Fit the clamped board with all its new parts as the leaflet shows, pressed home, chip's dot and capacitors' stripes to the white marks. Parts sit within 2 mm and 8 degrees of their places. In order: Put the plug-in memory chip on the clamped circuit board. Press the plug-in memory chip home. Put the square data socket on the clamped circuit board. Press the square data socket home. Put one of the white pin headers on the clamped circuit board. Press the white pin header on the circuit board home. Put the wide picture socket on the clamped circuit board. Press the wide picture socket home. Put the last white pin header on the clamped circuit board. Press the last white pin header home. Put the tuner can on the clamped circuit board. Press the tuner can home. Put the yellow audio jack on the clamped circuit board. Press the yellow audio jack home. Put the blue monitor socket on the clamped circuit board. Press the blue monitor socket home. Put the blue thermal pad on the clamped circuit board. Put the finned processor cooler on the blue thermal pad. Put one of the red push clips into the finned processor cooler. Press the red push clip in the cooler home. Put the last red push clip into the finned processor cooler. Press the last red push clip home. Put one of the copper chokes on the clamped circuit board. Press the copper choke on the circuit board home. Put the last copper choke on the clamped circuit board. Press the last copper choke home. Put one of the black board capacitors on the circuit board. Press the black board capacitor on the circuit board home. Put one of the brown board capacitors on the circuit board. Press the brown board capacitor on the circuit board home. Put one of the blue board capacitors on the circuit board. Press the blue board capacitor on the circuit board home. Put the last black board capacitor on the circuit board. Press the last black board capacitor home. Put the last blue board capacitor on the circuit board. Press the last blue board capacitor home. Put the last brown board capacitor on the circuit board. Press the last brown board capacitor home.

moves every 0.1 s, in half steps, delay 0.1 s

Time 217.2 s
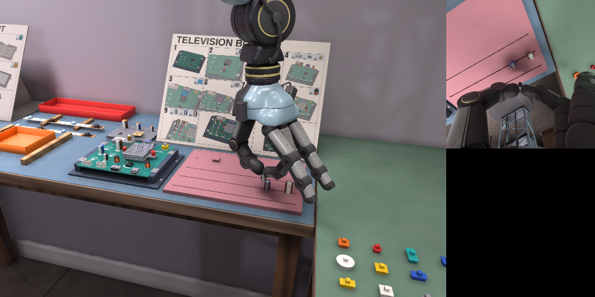C526 R521581392508599494572490431003t500485658i530615665m500511660r470617662e446426371

R400494532500502504500
R394498534
R392500532500502504500
R392500534
R392500534502500504500
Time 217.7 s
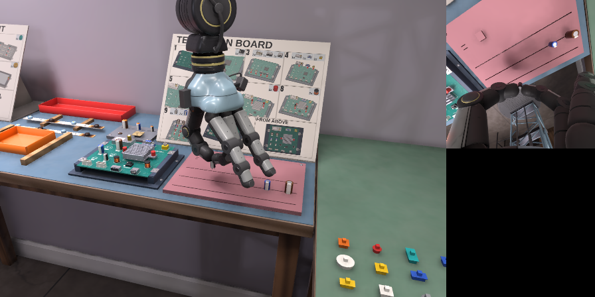C526 R495580400506600494571492430003t500485658i530615665m500511660r470617662e430420372

R392500534502500504500
R392500534502502504500
R392500534
R392500534502502504500
R392500532
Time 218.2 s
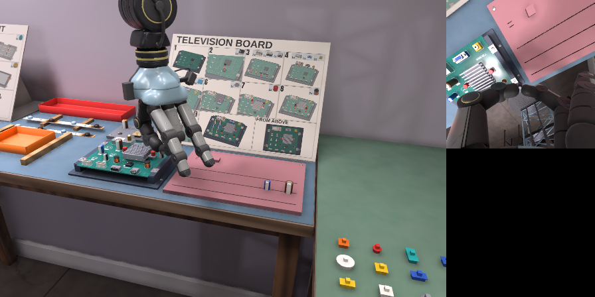C526 R468580409504600496570494429003t500485658i530615665m500511660r470617662e414417372

R392500534502500504500
R392500534502500504500
R396500534
R404502529502502504500
R420510526
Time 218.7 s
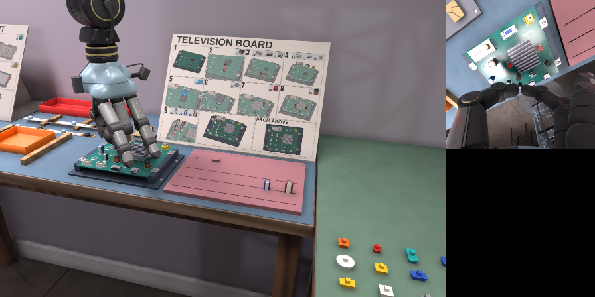C526 R441580418501600498570497428003t500485658i530615665m500511660r470617662e398415371

R441518519
R467528511
R482530505
R494520500
R498506500
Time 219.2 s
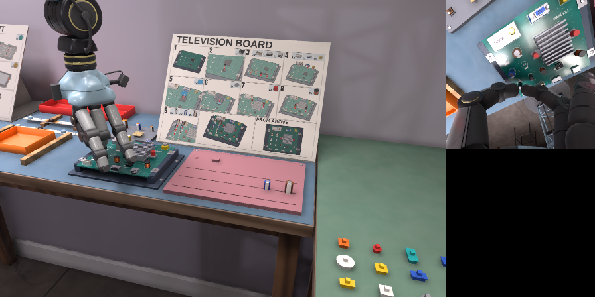C526 R429586422500600498569498428003t500485658i530615665m500511660r470617662e392418374

hold
hold
hold
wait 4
R500504500502500502500
R500508502
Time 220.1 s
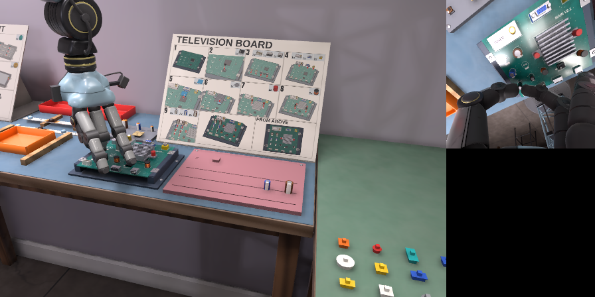C526 R429586422500600499569499428003t500485658i530615665m500511660r470617662e392418375

R500506500502502502500
R498504500
hold
R500504500
R500506500
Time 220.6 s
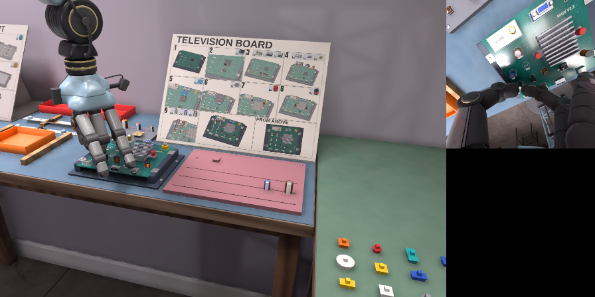C526 R429587422499600500569501427003t500485658i530615665m500511660r470617662e394419375

hold
R500502500m500499500r500500501
hold
hold
Ri500503498
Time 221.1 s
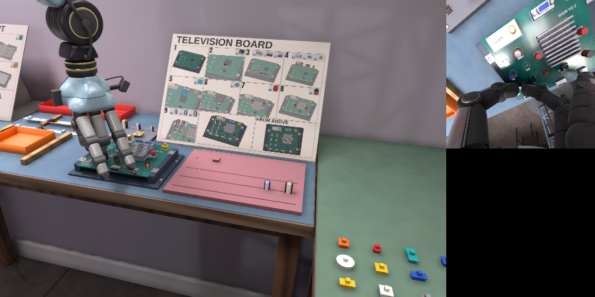C526 R429588422499600500569501427003t500485658i530615665m500511660r470618662e395419376

Rt500499500i500501500m500500499r500500499
Rm500501500
hold
Rt500498500i500503498m500503500r500503498
Rt500499500i500506495r500505497
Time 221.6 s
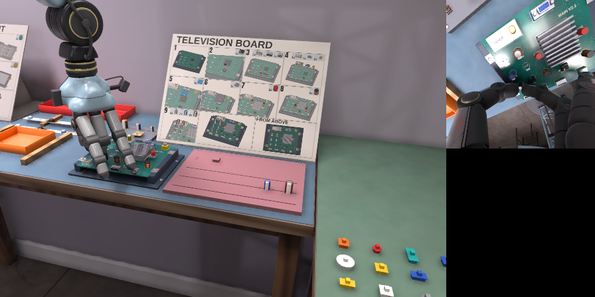C526 R429588422499600500569501427004t500484658i530615665m500512660r470618662e395419376

R500496500i500507494r500505497
R500490500i500506495r500503497
R500490500t500504500i500504496m500496500r500502498
R500494500498500498500t500505500m500495500
R500500500498500496500t500505500i500501499m500495500
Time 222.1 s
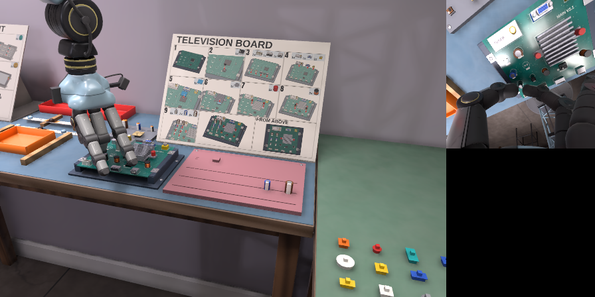C526 R429587422499600500569501427004t500485658i530623659m500512660r470621660e394418375

R498500500498500494500t500504500m500495500
R500502500t500500499m500499500
R500506500t500500499i500502498m500499499r500501499
R502510500500500498500i500501499m500498499
R500514500t500501500i500500499
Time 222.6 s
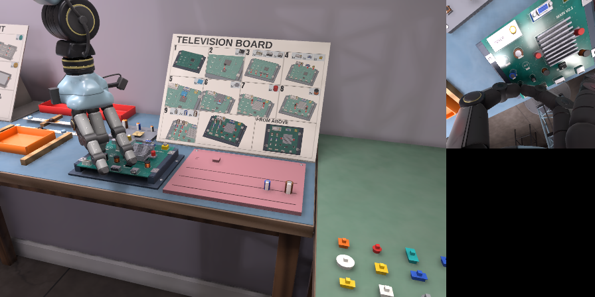C526 R429587422502600498569498427000t500488658i530622660m500509660r470621660e391420376

R498514500r500501499
R500518500i500502498
R500518498
R500516498m500499501
hold
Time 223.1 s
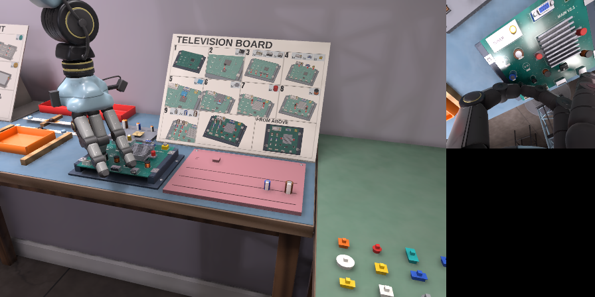C526 R429588422503600499569497428000t500489656i530618663m500509658r470619662e390421377

hold
R500506498t500504500i500503497m500492498r500502498
R500496498t500509496i500501499m500483492r500499500
R500486498t500515491i500498502m500475484r500497502
R502478500500498500500t500516490m500475482r500497502
R510476497500492500500t500510493i500502499m500482487r500503498
R520480496498482500500t500500499i500506495m500497497r500509493
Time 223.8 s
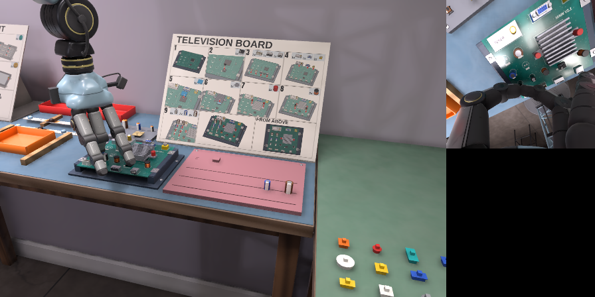C526 R429586422503600498569497428000t500490656i530615665m500507659r470612668e390419375

R541488491498464502500t500492501i500506495m500508501
R563494487500446502500t500492502m500510502r500505496
R581500482500434502500i500505496r500505496
R585500481500428502500i500504496m500504501r500505496
R585500481500426502500r500505496
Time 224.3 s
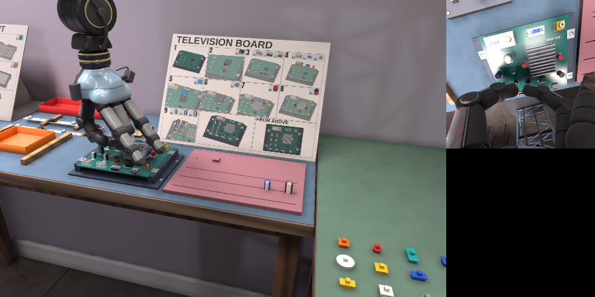C526 R441583419503600499590497457009t500483658i530622660m500515660r470620662e402416372

R587498483500424502500t500499500i500504497
R589498481500424502500i500503497r500502498
R587500481500426502500
R587500481500426502500
R587500481500426502500r500503497
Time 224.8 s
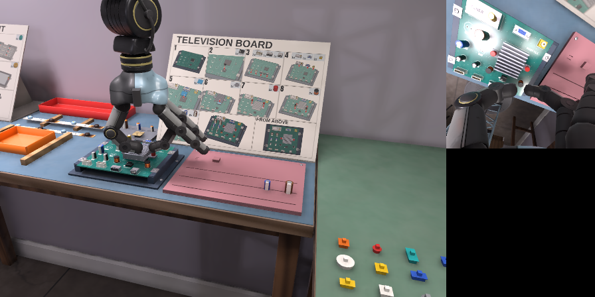C526 R463583415502600500597498522011t500482658i530624658m500516660r470623659e427415367

R589500481500424502500
R591500481500424500500
R593500481500422500500e595512457
R593500481500420500500e595514453
R597500479500418502500e593518451
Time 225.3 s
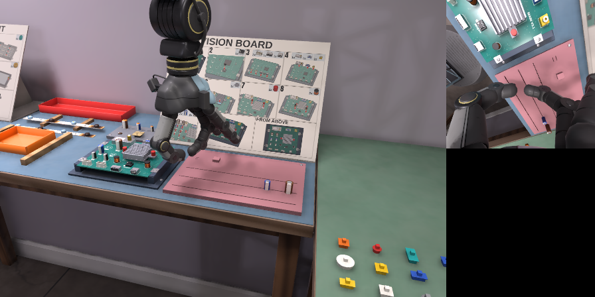C526 R486583410501600501562499579011t500481658i530624657m500516660r470622659e450417358

R599500478500416502500e590522449
R601500480500414500500e590524445
R603500478500412500500e588528443
R601502478500414500500
R585506483502428500500
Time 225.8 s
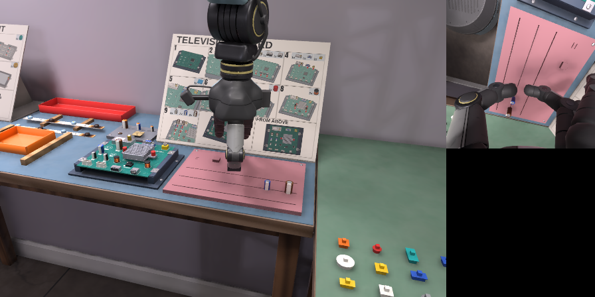C526 R511583404501600500490500600011t500481658i530624657m500516660r470622659e473422345

R565512487502444500500
R539522491500464500500
R522526496500482500500
R506520500
hold
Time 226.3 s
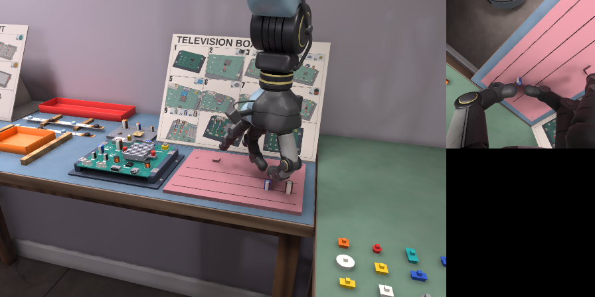C526 R526587401500600500448500586011t500481658i530624657m500516660r470622659e486430337

R500500500500500498500
hold
R500500500
hold
hold
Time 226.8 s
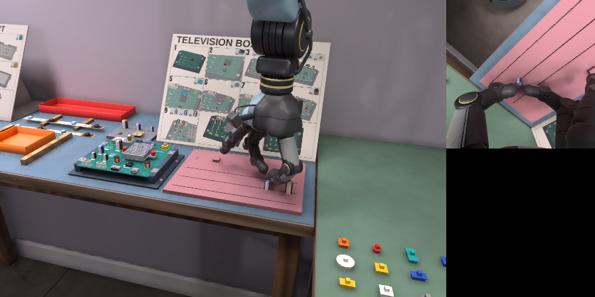C526 R526588401500600500448500585011t500481658i530624657m500516660r470622659e486431338

hold
R498506498
R496514498
R498516498
R500512500
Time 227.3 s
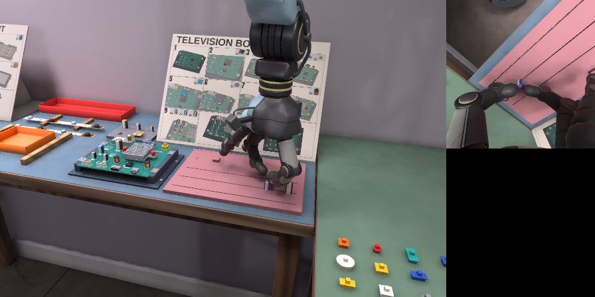C526 R526590401500600500448500585011t500481658i530624657m500516660r470622659e487431338

R500506498
R498504500
R500502500
R500502500
Rt500502500m500498500r500502498
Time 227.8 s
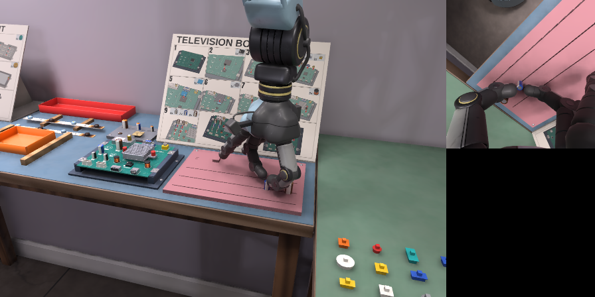C526 R526591401501600500448500585011t500481658i530624657m500516660r470622659e487432339

Rt500505500m500495500
Rm500495500
Rt500504500m500495500r500503497
Rt500500499m500499499
Ri500498502m500498498r500502498
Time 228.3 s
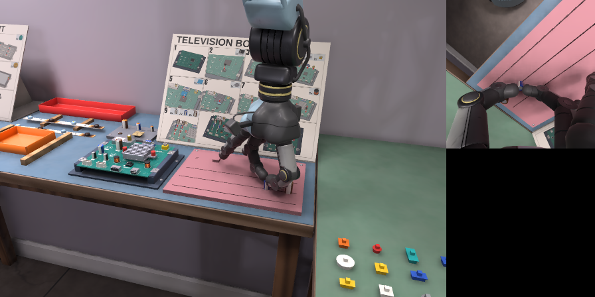C526 R526591401501600500448500585005t500485659i530624657m500513661r470621660e487432339

Ri500496504r500501499
Ri500495504
Rr500501499
hold
Ri500499501
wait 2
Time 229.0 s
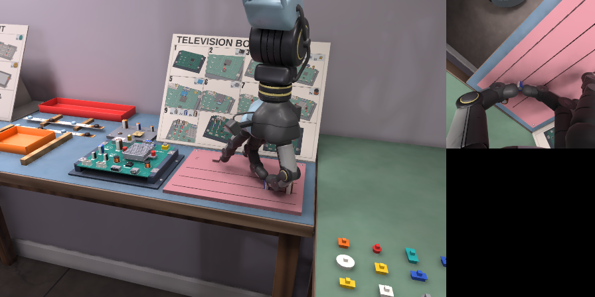C526 R526591401501600500448500585005t500484658i530619662m500512660r470618663e487432339

R500496500
R500492500
R500486500
R498482500
R496470500
R492460503
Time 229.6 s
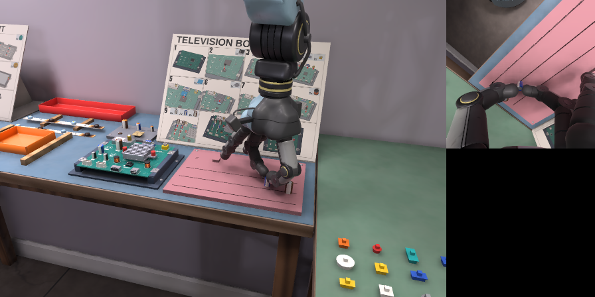C526 R526589401501600500448500585005t500484658i530618663m500512660r470618663e486431338

R479450508
R459452513
R431462521
R412476527
R396490530498500500500
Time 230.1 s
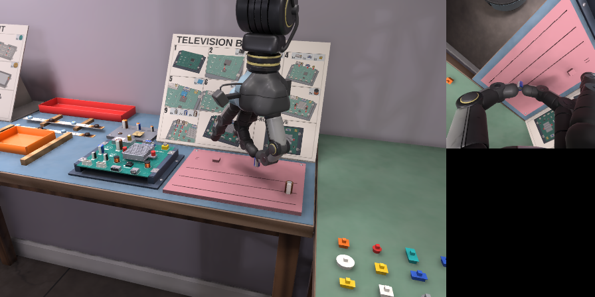C526 R518578403501600501448500585005t500484658i530618663m500512660r470618663e479423337

R390496533
R388500533
R390500533498500500500
R390500533
R388500533
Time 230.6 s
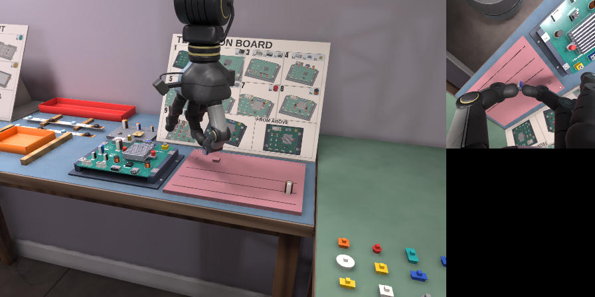C526 R491577411501600500448501586005t500484658i530618663m500512660r470618663e465417346

R390498533
R390498533498500500500
R390500534e448496532
R388502535e448498532
R394502530e450500532
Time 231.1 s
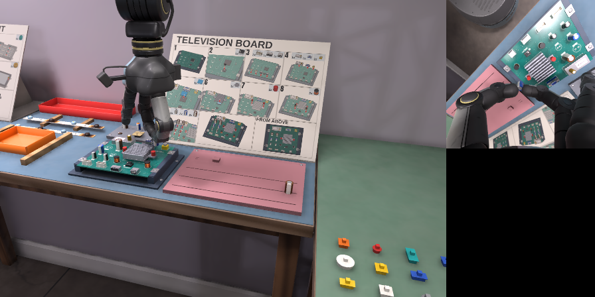C526 R462577420502600498448502586005t500484658i530618663m500512660r470618663e450414355

R400504530e450502534
R420516524e463510535
R443530518498500500500e475518536
R469536508
R484534503
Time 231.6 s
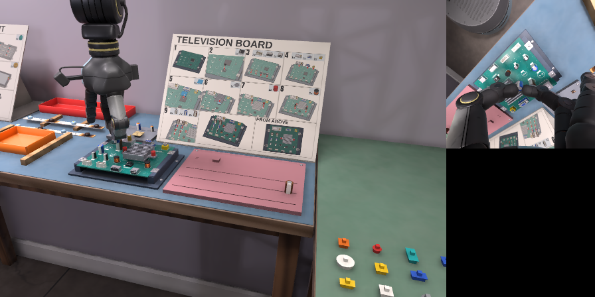C526 R440580427502600498448503586005t500484658i530618663m500512660r470618663e439416364

R496522500
hold
hold
hold
hold
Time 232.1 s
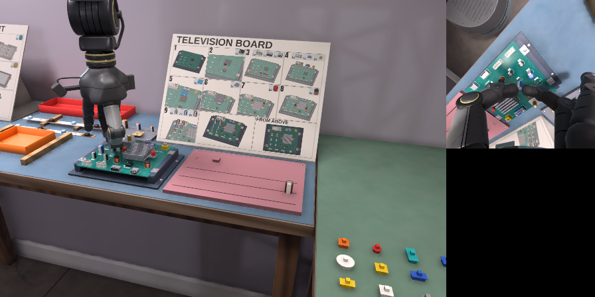C526 R438585427501600497448503586005t500484658i530618663m500512660r470618663e439419367

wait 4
R498504498
R498506496
R498506498
R500504500
R500504500
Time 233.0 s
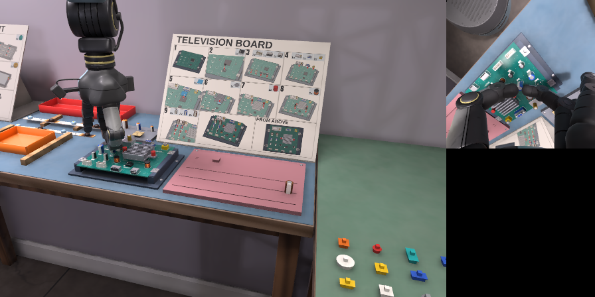C526 R438586427501600497448503586005t500484658i530618663m500512660r470618663e438419368

R500504498
R500504498
R500504500
hold
hold
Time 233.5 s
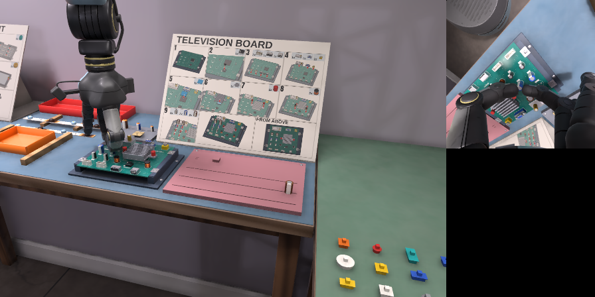C526 R438587427501600497448503586005t500484658i530618663m500512660r470618663e439420368

hold
Rm500499500r500502499
Rt500501500m500499500r500501500
Rt500499500m500501500
hold
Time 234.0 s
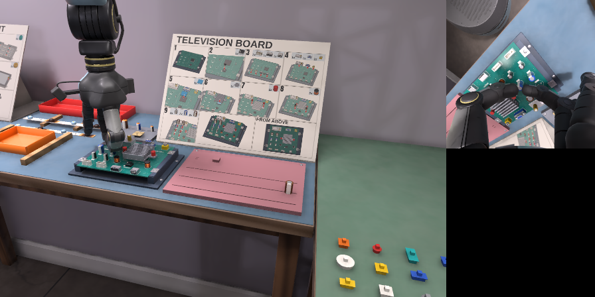C526 R438587427501600497448503586005t500484658i530618663m500512660r470619662e438420368

Rt500498500m500502500r500499501
Rt500499500i500503498m500503500r500503498
R500496500i500505496m500502500r500505496
R500490500i500505496r500506495
R500488500502500500500t500504500i500504497m500496500r500505495
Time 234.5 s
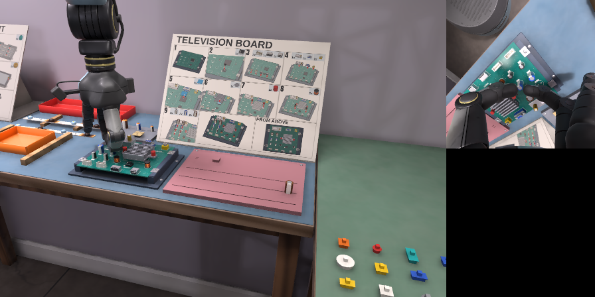C526 R438587427501600497448503586009t500482658i530622660m500515660r470621661e438420368

Rt500505500m500495500r500503497
R500498498502500502500t500505500m500495500
R500500500504500502500t500504500m500495500
R502500500t500504500m500496500
R502500500504500502500t500504500m500497500
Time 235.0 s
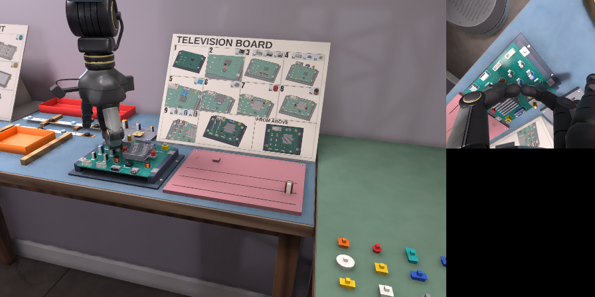C526 R438585427501600500448501586000t500488658i530625657m500509660r470621660e439418367

R500502498t500500499i500499501m500498499r500503497
R502506498t500500499i500497502r500502498
R500510500i500497503
R500514500i500497502m500498499r500502498
R500514500i500498502
